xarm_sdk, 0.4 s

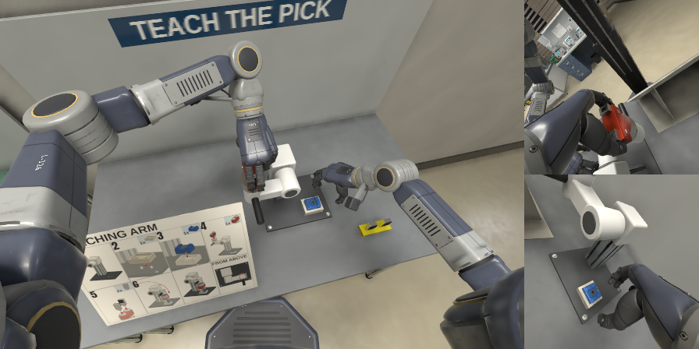R 464 -201 132, 0 0 -100, 72 70 0, 61, tips 15 8 125, 24 84 125, 6 85 125, -10 40 66, -21 39 60. L 424 24 305, -3 -1 -100, 97 25 -3, 68, tips 15 -3 125, 24 -86 126, 6 -87 125, -10 -43 56, -22 -42 51. Base. Head 0 57. Camera 106 -2 789, 54 0 -84, 0 -100 0
right.set_servo_cartesian([464.4, -200.5, 132.3, -179.8, -0.2, 134.2])
right.set_gripper_position(541)
right.move_thumb(14.9, 8.4, 124.5)
right.move_index(23.8, 84.5, 125.3)
right.move_middle(6.2, 84.5, 125.2)
right.move_ring(-9.9, 39.7, 66.0)
right.move_little(-21.1, 38.7, 59.9)
left.set_servo_cartesian([423.9, 24.0, 305.4, -178.3, 0.4, 104.6])
left.set_gripper_position(605)
left.move_thumb(14.7, -3.3, 124.9)
left.move_index(23.9, -86.4, 125.8)
left.move_middle(6.3, -86.9, 125.4)
left.move_ring(-10.1, -43.4, 56.1)
left.move_little(-22.2, -42.1, 50.9)
base.move(0.0, 0.0, 0.0)
head.move(0.1, 57.0)

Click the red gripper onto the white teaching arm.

right.set_servo_cartesian([463.8, -200.2, 132.3, -179.9, -0.1, 134.2])
right.set_gripper_position(547)
right.move_thumb(14.9, 8.5, 124.6)
right.move_index(23.8, 84.7, 125.3)
right.move_middle(6.1, 84.7, 125.3)
right.move_ring(-9.9, 39.8, 65.3)
right.move_little(-20.9, 38.6, 59.9)
left.set_servo_cartesian([423.0, 25.0, 306.0, -178.5, 0.5, 104.5])
left.set_gripper_position(663)
left.move_thumb(14.8, 0.9, 124.8)
left.move_index(23.8, -90.6, 125.9)
left.move_middle(6.2, -90.9, 125.5)
left.move_ring(-10.2, -43.7, 56.1)
left.move_little(-21.9, -42.2, 50.9)
head.move(0.0, 56.9)
